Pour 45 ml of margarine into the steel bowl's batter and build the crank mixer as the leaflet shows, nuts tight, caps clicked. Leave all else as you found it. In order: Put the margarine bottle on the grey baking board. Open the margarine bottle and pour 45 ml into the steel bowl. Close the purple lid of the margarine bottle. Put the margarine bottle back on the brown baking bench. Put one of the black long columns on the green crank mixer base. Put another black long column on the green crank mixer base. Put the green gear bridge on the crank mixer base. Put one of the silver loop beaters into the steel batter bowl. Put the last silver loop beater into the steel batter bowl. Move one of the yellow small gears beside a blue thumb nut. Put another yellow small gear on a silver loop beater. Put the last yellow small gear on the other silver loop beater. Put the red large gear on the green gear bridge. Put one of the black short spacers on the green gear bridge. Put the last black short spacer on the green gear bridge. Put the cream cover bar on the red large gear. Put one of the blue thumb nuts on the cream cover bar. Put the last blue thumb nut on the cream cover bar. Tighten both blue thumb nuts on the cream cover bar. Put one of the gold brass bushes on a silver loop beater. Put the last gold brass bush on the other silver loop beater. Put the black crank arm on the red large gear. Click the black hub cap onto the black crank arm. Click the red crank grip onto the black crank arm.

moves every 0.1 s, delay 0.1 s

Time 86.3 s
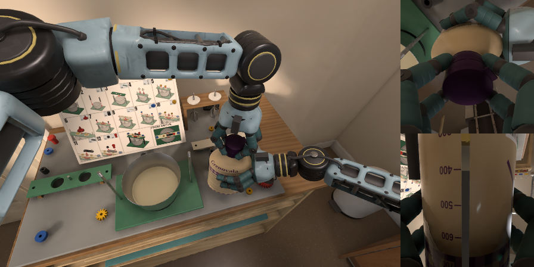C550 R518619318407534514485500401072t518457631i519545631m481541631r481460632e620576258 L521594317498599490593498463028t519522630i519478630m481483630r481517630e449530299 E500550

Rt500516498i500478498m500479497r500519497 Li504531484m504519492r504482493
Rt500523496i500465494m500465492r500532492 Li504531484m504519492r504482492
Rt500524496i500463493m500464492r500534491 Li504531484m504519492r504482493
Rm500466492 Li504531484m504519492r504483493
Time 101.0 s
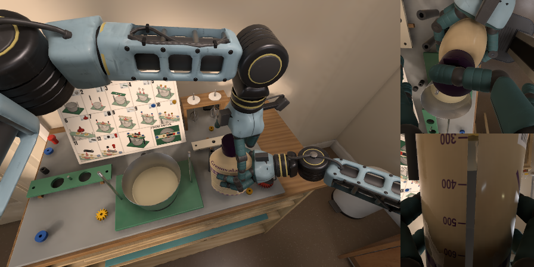C550 R518620318407534514485500401064t519462631i519542631m481538631r481464631e620576258 L522590315500600501529501404034t518475604i519425627m481425627r481575627e447530299 E500550

L513497504493501504500
L514500504492501506500
L510504502494500507500
L504508500496500508500
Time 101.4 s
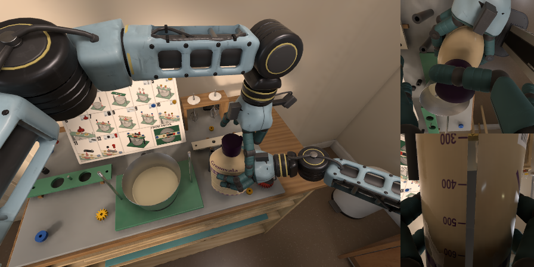C550 R519620318407534514485500401064t519462631i519542631m481538631r481464631e620576258 L527590317492599491528494404034t518475604i519425627m481425627r481575627e456533299 E500550

L500509498497500509500
L499510497498501509500
L499510498498501509500
L500511498498501509500
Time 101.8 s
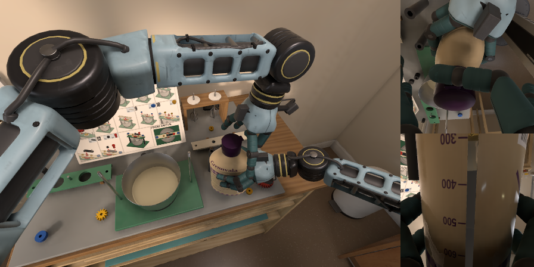C550 R518620318407534514485500401064t519462631i519542631m481538631r481464631e620576258 L526593316483598488528493404034t518475604i519425627m481425627r481575627e463536298 E500550

L499509498498501508500
L497506498
L495502497500500502500
L493500497e498496500
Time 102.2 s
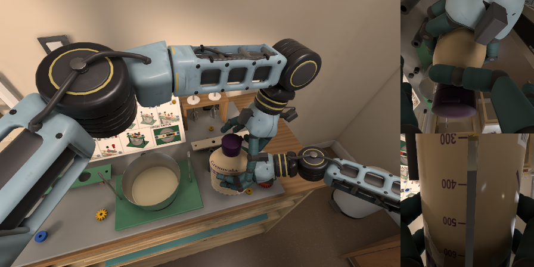C550 R518620318407534514485500401064t519462631i519542631m481538631r481464631e620576258 L526596316475596486528493404034t518475604i519425627m481425627r481575627e467538297 E500550

L492500497
L493500497
L494500497
hold
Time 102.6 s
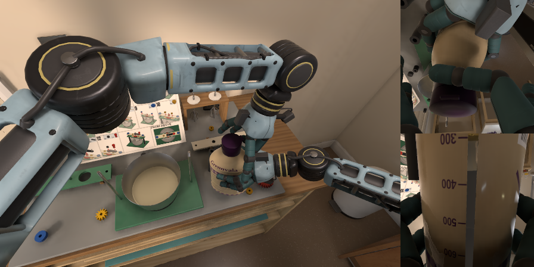C550 R518619318407534514485500401064t519462631i519542631m481538631r481464631e620576258 L524596315475596486528493404034t518475604i519425627m481425627r481575627e465536297 E500550

L496499498
hold
hold
hold
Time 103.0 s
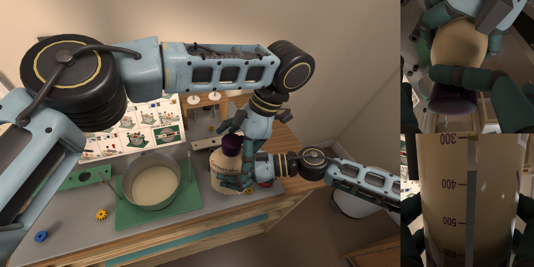C550 R518619318407534514485500401064t519462631i519542631m481538631r481464631e620576258 L523596315475596486528493404034t518475604i519425627m481425627r481575627e464536297 E500550

hold
L497498498
L496497498
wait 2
Lt500501500
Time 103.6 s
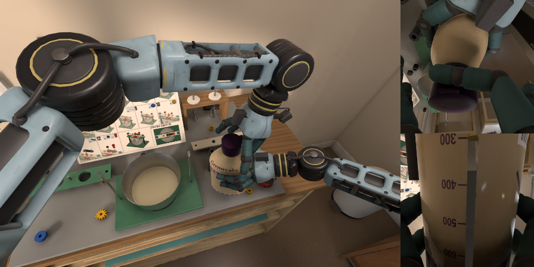C550 R518619318407534514485500401064t519462631i519542631m481538631r481464631e620576258 L522595315475596486528493404034t519475604i519425627m481425627r481575627e464535297 E500550

hold
hold
Lm500508504r500493503
Lm500506503
Lm500509504r500486506
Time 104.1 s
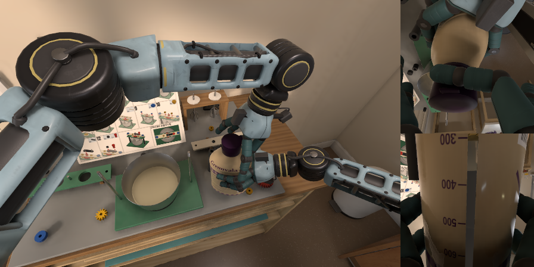C550 R518619318407534514485500401064t519462631i519542631m481538631r481464631e620576258 L522595315475596486528493404035t519476604i519425627m481430630r481570629e464535297 E500550

Lt500499500m500506502r500486505
Lm500505502r500486505
Lt501499500m500505501r500486504
Lm500505501r500486503
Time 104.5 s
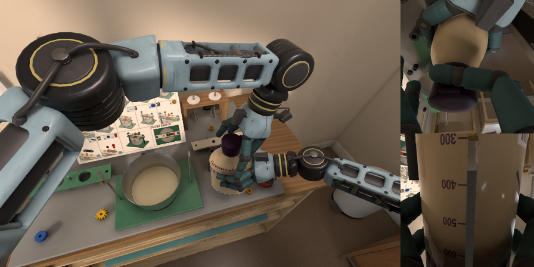C550 R518619318407534514485500401064t519462631i519542631m481538631r481464631e620576258 L523595315475596486528493404034t519475604i519425627m481436632r481553635e464535297 E500550

Lr500486503
Lm500504501r500485502
Lt499500500m500505501r500485501
Lr500485501
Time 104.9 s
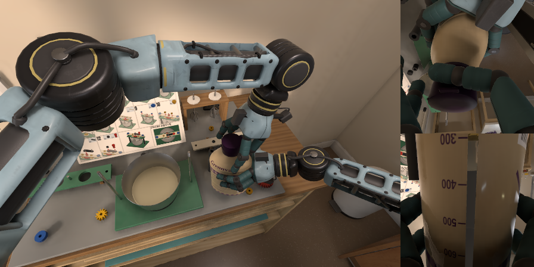C550 R518619318407534514485500401064t519462631i519542631m481538631r481464631e620576258 L523595315475596486528493404034t519475604i519425627m481441633r481538638e464535297 E500550

Lm500504500r500487500
Lt499501500m500503500r500490499
Lm500503500
Lt500502500m500504500r500495499
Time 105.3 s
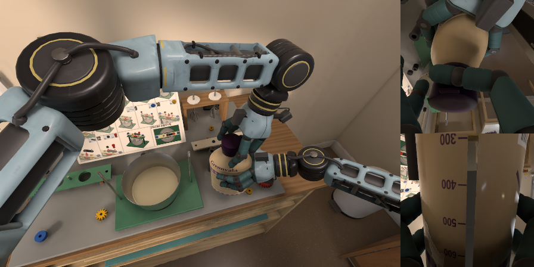C550 R518619318407534514485500401064t519462631i519542631m481538631r481464631e620576258 L523595315475596486528493404034t518475604i519425627m481445633r481526637e464535297 E500550

Lm500504500r500495499
Lt501501500m500504500r500496499
Lt501500500m500504500r500496499
Lt501498500m500504499r500497498
Lt501497500m500504499r500497498
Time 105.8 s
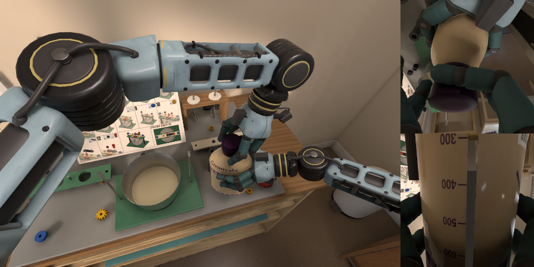C550 R518619318407534514485500401064t519462631i519542631m481538631r481464631e620576258 L523595315475596486528493404035t519477604i519425627m481450633r481520636e464535297 E500550

L498499498500500502500t500498500m500504499r500497498
L498498498499500504500t499500500m500505499r500496498
L498498498499500505500t499501500m500505499r500496498
L499498498499500505500t499502500m500505499r500496498
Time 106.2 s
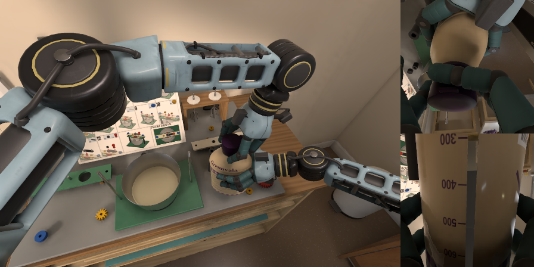C550 R518619318407534514485500401064t519462631i519542631m481538631r481464631e620576258 L522595315472595485528494404034t519475604i519425627m481457632r481516633e466536297 E500550

Ri499466493m499467492r499531492 L499498498t499503500r500497498
hold
Lm500502500
L498499499500501500500t500499501m500503500
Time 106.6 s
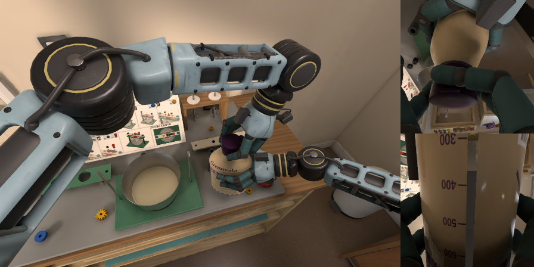C550 R518619318407534514485500401064t519462631i519542631m481538631r481464631e620576258 L522595315469594485529494404036t518477604i519425627m481459631r481513631e467536296 E500550

Lt501497501
Ri499466493m499467492r499531492 Lt502496501m500504500
Ri499466493m499467492r499531492 Lt503496500
Ri499466493m499467492r499531492 Lt502497499
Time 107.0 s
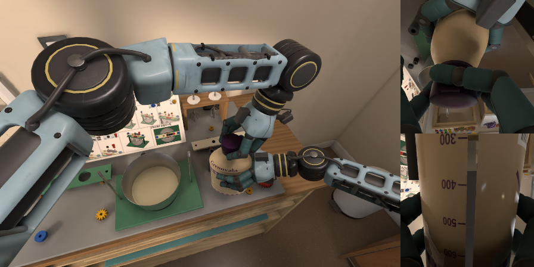C550 R518619318407534514485500401064t519462631i519542631m481538631r481464631e620576258 L522595315469594485528494404033t519474605i519425627m481460631r481513631e468536296 E500550

Ri499466493m499467492r499531492 Lt500499498
Ri499466493m499467492r499531492 Lt499501498m500503499
Ri499466493m499467492r499531492 L499498498501499497500m500502499
Ri499466493m499467492r499531492 L499498498502499494500m500501499
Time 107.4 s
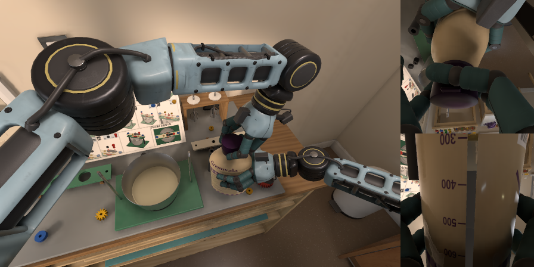C550 R518619318407534514485501401064t519462631i519542631m481538631r481464631e620576258 L522595315469594485528494404032t520473603i519425627m481461631r481513631e467536296 E500550

Ri499466493m499467492r499531492 L498497498502499492500
Ri499466493m499467492r499531492 L497496499503499491500m500500501
Ri499466493m499467492r499531492 L497495499503499491500m500500501
Ri499466493m499467492r499531492 L498495499503499490500
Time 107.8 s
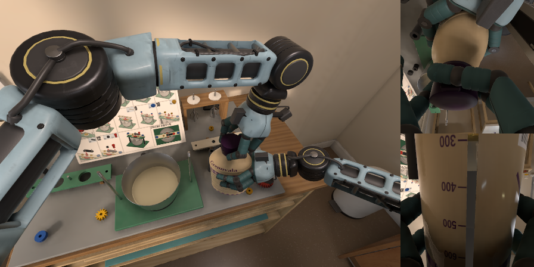C550 R518619318407535514485501401063t519462631i519542631m481538631r481464631e620576258 L522594315481597488528494404033t520474604i519425627m481459631r481513631e461534298 E500550

Ri499466493m499467492r499531492 L499495498503500490500
Ri499466493m499467492r499531492 L498496498503500490500
Ri499466493m499467492r499531492 L497496498503499490500
Ri498466493m499467492r499531492 L497496498502499490500
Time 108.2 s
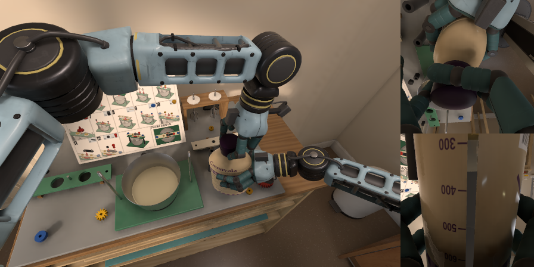C550 R518619318407535514485501401063t519462631i519541631m481538631r481464631e620576258 L522593315491599491528494404033t520474603i519425627m481458631r481514632e453533299 E500550

Ri498466493m499467492r499531492 L497496498502499490500
Ri498466493m498467492r498531492 L497497498502499491500
Ri498466493m498467492r498531492 L497497499503499491500e481497501
Ri498466493m498467492r498531492 L498497498503499491500
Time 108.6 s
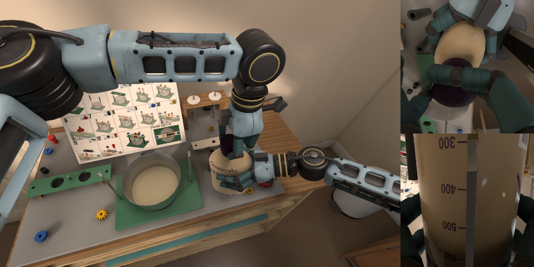C550 R518619318407534514485501401063t519462631i519541631m481538631r481464631e620576258 L522592315504600495528494404032t520473602i519425627m481458631r481514632e446533300 E500550

Ri498466493m498467492r498531492 L498497498503499490500m500504500r500497499
Ri498466493m498467492r498531492 L498497498502499490500m500505499r500498499
Ri498466493m498467492r498531492 L497497499502500491500m500507499r500497499
R499499499i498466493m498467492r498531492 L497497499502500493500m500508499
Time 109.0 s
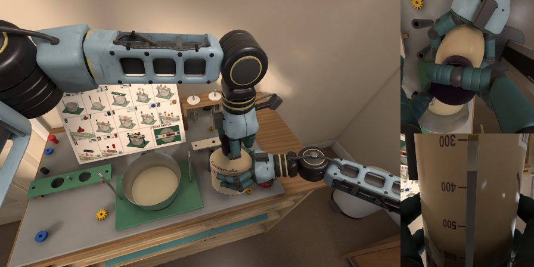C550 R518620318407534514485500401063t519462631i519542631m481538631r481464631e620576258 L522591315514599498528494404032t520474603i519425627m481459631r481513631e439533300 E500550

Ri498466493m498467492r498531492 Lm500508499r500496499
Ri498466493m498467492r498531492 L499498498501499498500m500508499r500495498
Ri498466493m498467492r498531492 Lr500494497
Ri498466493m498467492r498531492 Lm500508500r500493497
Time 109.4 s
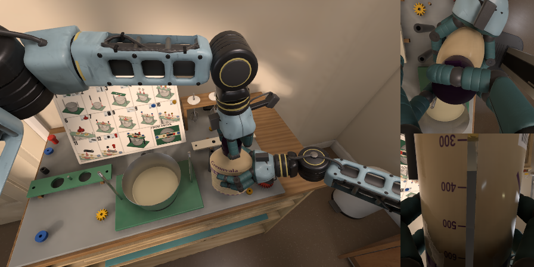C550 R519620318407534514485501401063t519462631i519542631m481538631r481464631e620576258 L522591315518598499529494404032t520474603i519425627m481460631r481513631e437533300 E500550

Ri498466493m498467492r498531492
Ri498466493m498467492r498531492 Lm500491500r500509500
Ri498466493m498467492r498531492 Lm500483498r500511499
Ri498466493m498467492r498531492 Lm500479496
Ri498466493m498467492r498531492 Lm500487499r500508500
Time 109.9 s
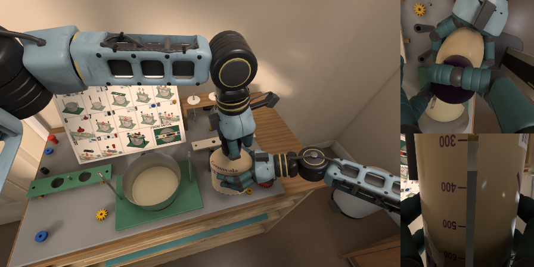C550 R518620318407534514485500401063t519462631i519541631m481538631r481464631e620576258 L522591315518598499529494404032t520474603i519425627m481450630r481520631e437533300 E500550

Ri498466493m498467492r498531492 Lm500498501r500502501
Ri498466493m498467492r498531492 Lm500504502r500500501
Ri498466493m498467492r498531492 Lm500505501r500498500
Ri498466493m498467492r498531492 Lm500504501
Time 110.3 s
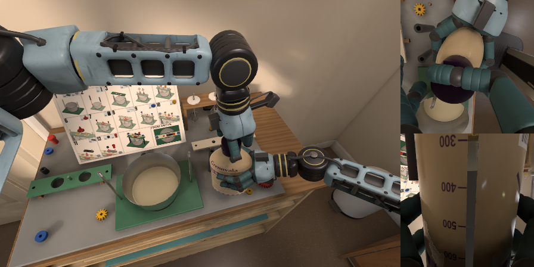C550 R518620318407534514485500401063t519462631i519541631m481538631r481464631e620576258 L522591315518598499529494404032t520474603i519425627m481445630r481524631e437533300 E500550

Ri498466493m498467492r498531492 Lr500499500
Ri498466493m498467492r498531492
Ri498466493m498467492r498531492
Ri498466493m498467492r498531492
Ri498466493m498467492r498531492
Ri498466493m498467492r498531492
Ri498466493m498467492r498531492
Ri498466493m498467492r498531492 L502498500498501504500
Ri498466493m498467492r498531492 L505497502497501509500
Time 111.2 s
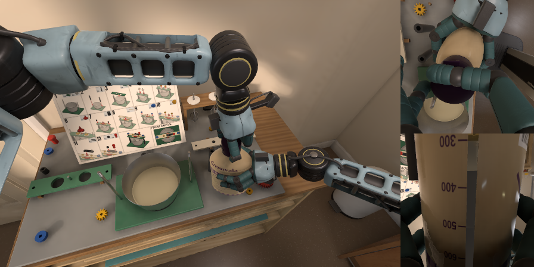C550 R518620318407534514485500401063t519462631i519541631m481538631r481464631e620576258 L522591315518598499529494404032t520474603i519425627m481447631r481523631e438533300 E500550

Ri498466493m498467492r498531492 L508495503496501513500
Ri498466493m498467492r498531492 L509496503496501514500
Ri498466493m498467492r498531492 L508498502496501513500
Ri498466493m498467492r498531492 L505500501496501512500
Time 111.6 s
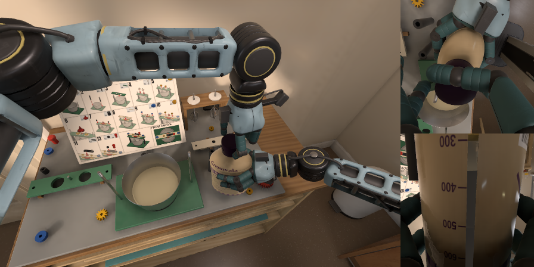C550 R519620318407534514485500401063t519462631i519541631m481538631r481464631e620576258 L526590317501600493528493404033t520474603i519425627m481447631r481523631e451533300 E500550

Ri498466493m498467492r498531492 L501503499497501512500
Ri498466493m498467492r498531492 L499506498497501511500
Ri498466493m498467492r498531492 L499508498498501511500
Ri498466493m498467492r498531492 L499508498498501510500
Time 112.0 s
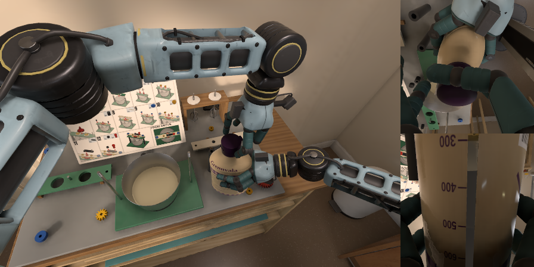C550 R518620318407534514485500401063t519462631i519541631m481538631r481464631e620576258 L525591317488599489528492404033t520474603i519425627m481447631r481523631e460534298 E500550

Ri498466493m498467492r498531492 L499507498498501510500
Ri498466493m498467492r498531492 L498507498497501510500
Ri498466493m498467492r498531492 L498507498497501510500
Ri498466493m498467492r498531492 L498507497498501510500
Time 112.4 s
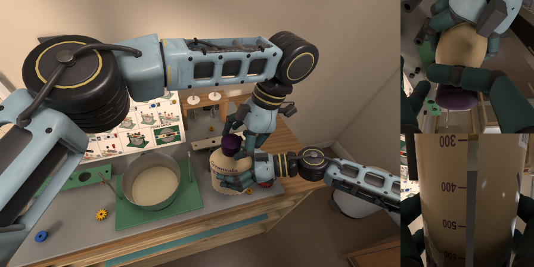C550 R518620318407534514485500401063t519462631i519541631m481538631r481464631e620576258 L525594317474595485528492404033t520474603i519425627m481447631r481523631e468537296 E500550

Ri498466493m498467492r498531492 L497504497
Ri498466493m498467492r498531492 L494501496500500503500
Ri498466493m498467492r498531492 L492499497
Ri498466493m498467492r498531492 L491499497e496495502
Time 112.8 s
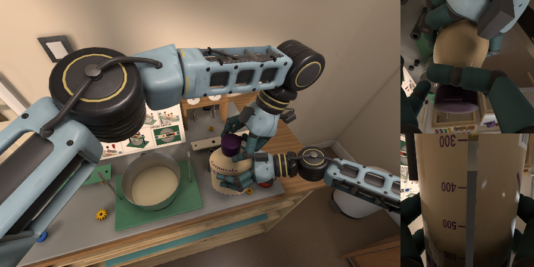C550 R518620318407534514485500401063t519462631i519541631m481538631r481464631e620576258 L524596316468593484528493404033t520474603i519425627m481447631r481523631e470538295 E500550

Ri498466493m498467492r498531492 L492499497
Ri498466493m498467492r498531492 L494499496
Ri497466493m498467492r498531492 L496499497
Ri497466493m498467492r498531492
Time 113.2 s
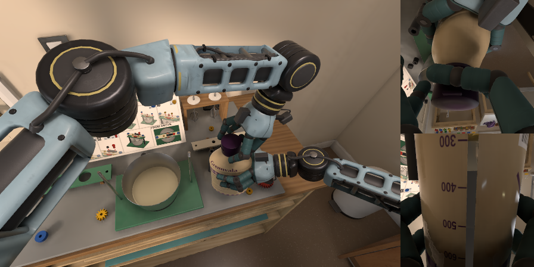C550 R518620318407534514485500401063t519462631i519541631m481538631r481464631e620576258 L522595315468593484528493404033t520474603i519425627m481447631r481523631e468536296 E500550

Ri497466493m498467492r498531492
Ri497466493m497467492r497531492
Ri497466493m497467492r497531492
Ri497466493m497467492r497531492
Ri497466493m497467492r497531492 L497499498
Ri497466493m497467492r497531492 L496499498
Ri497466493m497467492r497531492 L496499498
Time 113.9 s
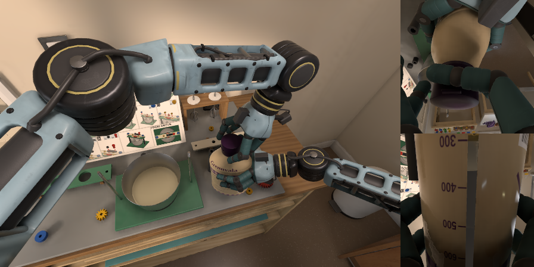C550 R518620318407534514485500401063t519462631i519541631m481538631r481464631e620576258 L522595315468593484528493404033t520474603i519425627m481447631r481523631e467536296 E500550

Ri497466493m497467492r497531492
Ri497466493m497467492r497531492
Ri497466493m497467492r497531492
Ri497466493m497467492r497531492
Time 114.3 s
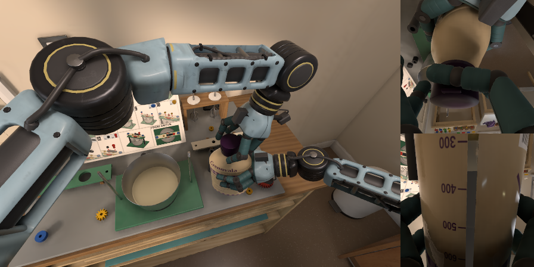C550 R518620318407534514485500401063t519462631i519541631m481538631r481464631e620576258 L521595315468593484528493404033t520474603i519425627m481447631r481523631e467536296 E500550

Ri497466493m497467492r497531492 Lm500507500r500493500
Ri497466493m497467492r497531492 Lm500513501r500488496
Ri497466493m497467492r497531492 Lm500513501r500488496
Ri497466493m497467492r497531492 Lm500513501r500488496
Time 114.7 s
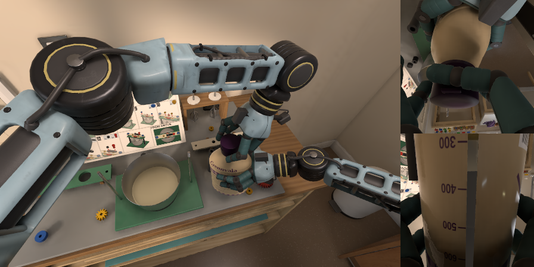C550 R518620318407534514485500401063t519462631i519541631m481538631r481464631e620576258 L521595315468593484528493404033t520474603i519425627m481457632r481513629e467536296 E500550

Ri497466493m497467492r497531492 Lm500513499r500489495
Ri497466493m497467492r497531492 Lm500513499r500489495
Ri497466493m497467492r497531492 Lm500513499r500489495
Ri497466493m497467492r497531492
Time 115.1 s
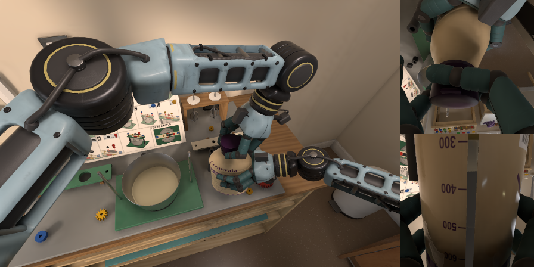C550 R518620318407534514485500401063t519462631i519541631m481538631r481464631e620576258 L521595315468593484528493404032t520473602i519425627m481463632r481510628e467536296 E500550

Rt501520497i497466493m497467492r497531492 Lm500512499
Ri497466493m497467492r497531492
Ri497466493m497467492r497531492
Ri497466493m497467492r497531492
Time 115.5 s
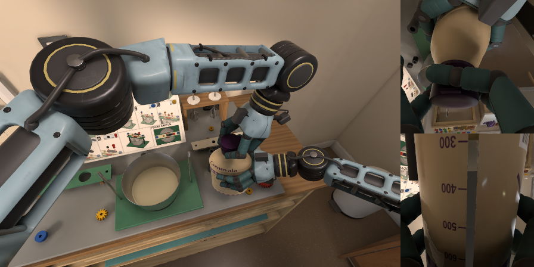C550 R518620318407534514485500401063t519462631i519541631m481538631r481464631e620576258 L521595315468593484528493404032t520473602i519425627m481464632r481510628e467536296 E500550

Ri497466493m497467492r497531492
Ri497466493m497467492r497531492
Ri497466493m497467492r497531492
Ri497466493m497467492r497531492
Ri497466493m497467492r497531492
Ri497466493m497467492r497531492
Ri497466493m497467492r497531492
Ri497466493m497467492r497531492
Ri497466493m497467492r497531492
Ri497466493m497467492r497531492
Ri497466493m497467492r497531492
Ri497466493m497467492r497531492
Ri497466493m497467492r497531492
Ri497466493m497467492r497531492
Ri497466493m497467492r497531492
Ri497466493m498467492r498531492 L498498499501500497500
Ri497466493m498467492r498531492 L498497499501500494500
Ri498466493m498467492r498531492 L498497499502499492500
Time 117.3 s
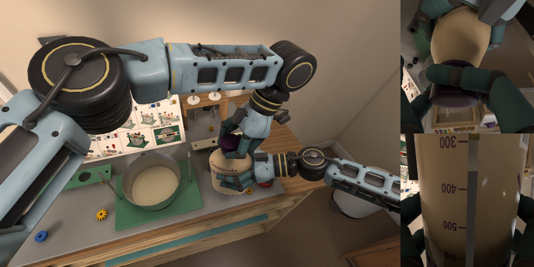C550 R518620318407534514485500401063t520462631i519541631m481538631r481464631e620576258 L521595315471594484528493404032t520474602i519425627m481464632r481511628e465536297 E500550

Ri498466493m498467492r498531492 L498496499502499492500
Ri498466493m498467492r498531492 L498496498502499493500
Ri498466493m498467491r498531491 L499496498502499494500
Ri498466493m498467491r498531491 L499497498502500496500
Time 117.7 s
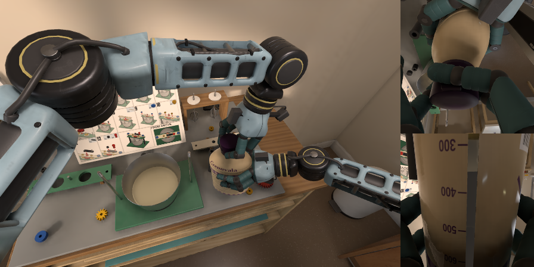C550 R518619318407535514485501401063t520462631i519541631m481538631r481464631e620576258 L521595315479597486528493404033t520474604i519425627m481464632r481511628e460535298 E500550

Ri498466493m498467491r498531491 L499497499501500497500
Ri498467493m498467491r498531491 L499497499t500499498
Ri498467493m498467491r498531491
Ri498467494m498468492r498531492
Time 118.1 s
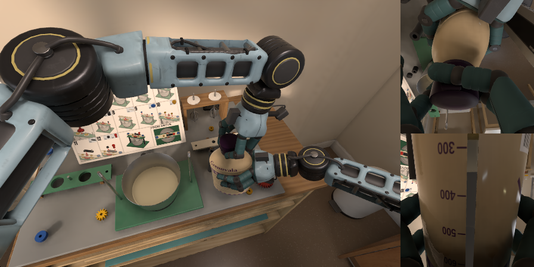C550 R518619318407535514485501401063t520462631i519541631m481538631r481463631e620576258 L521595315480597486528492404033t520474604i519425627m481464632r481511628e459535299 E500550

Ri498467494m498468492r498531492 Lt498501500m500508500r500489498
Ri498467494m498468492r498531492 Lt497502500m500513499r500480491
Ri498467494m498468492r498531492 Lt497503499
Ri498467494m498468492r498531492 Lt497502497r500480489
Ri498467494m498468492r498531492 Lt499502498
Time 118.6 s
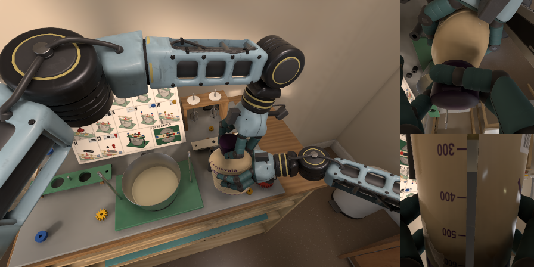C550 R518619318407535515485501401062t520462631i519541631m481538631r481463631e620576258 L521595315480597486528492404035t518476603i519425627m481463632r481510629e459535299 E500550

Ri498467494m498468492r498531492 Lt500501501m500514498
Ri498467494m498468492r498531492 Lt502500504
Ri498467494m498468492r498532492
Ri498468494m498468492r498532492
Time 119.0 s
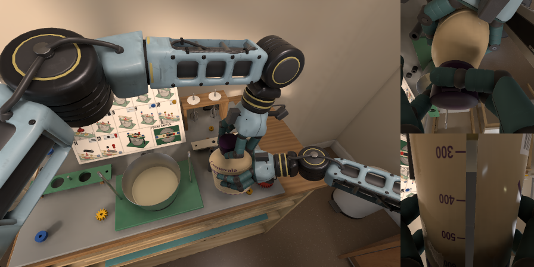C550 R518620318407535514485501401062t520462631i519541631m481538631r481463631e620576258 L521595315480597486528492404035t518476603i519425627m481463632r481510629e459535298 E500550

Ri498467494m498468492r498532492
Ri498467494m498468492r498532492
Ri498467494m498468492r498532492
Ri498467494m498468492r498532492
Ri498467494m498468492r498532492
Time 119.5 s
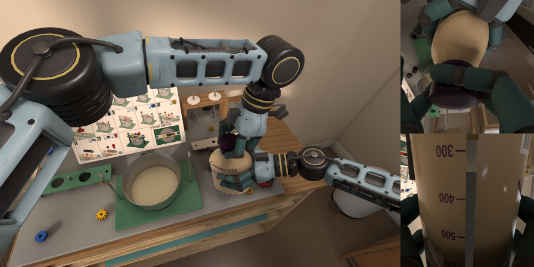C550 R518620318407535514485500401062t520462631i519541631m481538631r481463631e620576258 L521595315480597486528492404035t519476604i519425627m481463632r481509629e459535299 E500550

Ri498467494m498468492r498532492
Ri498467494m498468492r498532492 L499497499502500496500
Ri498467494m498468492r498532492 L499496499503499494500
Ri498467494m498468492r498532492 L498496499503499492500
Ri498468494m498468492r498532492 L498495499503500491500
Ri498468494m498468492r498532492 L499496499502500493500
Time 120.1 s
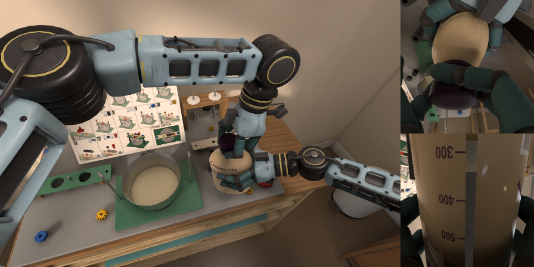C550 R518620318407535514485501401062t520462631i519540631m481538631r481463631e620576258 L521594315488599488528492404035t519476605i519425627m481462632r481509629e454534299 E500550

Ri498468494m498468492r498532492 L499497499t499499499
Ri498468494m498468492r498532492
Ri498468494m498468492r498532492 Lt499499500
Ri498467494m498468492r498532492
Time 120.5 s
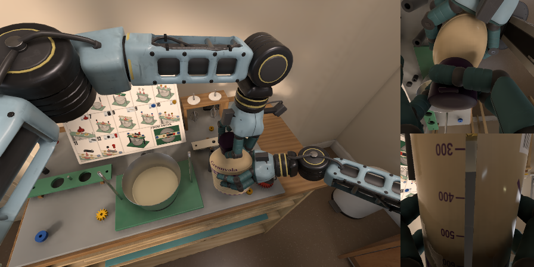C550 R519620318407534514485500401062t520462631i519540631m481537631r481463631e620576258 L522594315491599489528492404034t518475603i519425627m481462632r481509629e453534300 E500550

Ri498467494m498468492r498532492 Lt499500502m500516498
Ri498468494m499468492r499532492 Lt500501503m500491500r500500498
Ri499468494m499468492r499532492 Lt500503504m500488501r500515500
Ri499467494m499468492r499532492 Lt501504504m500483499r500523503
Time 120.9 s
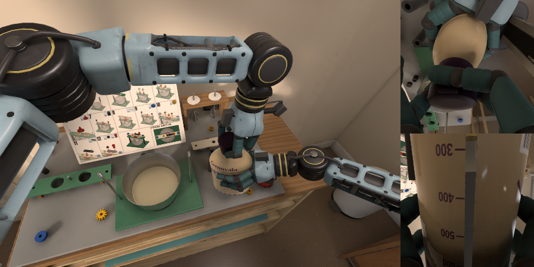C550 R518620318407534514485500401062t520462631i519541631m481537631r481463631e620576259 L521594315491599490528492404033t518475604i519425627m481458632r481511629e452534300 E500550

Ri499467494m499468492r499532492 Lm500484498r500528504
Ri499467494m499468492r499532492 Lt501502500m500486498r500528501
Ri499467494m499468492r499532492 Lt500499498m500489499r500529499
Ri499467494m499468492r499532492 Lt500497495m500491499r500526497
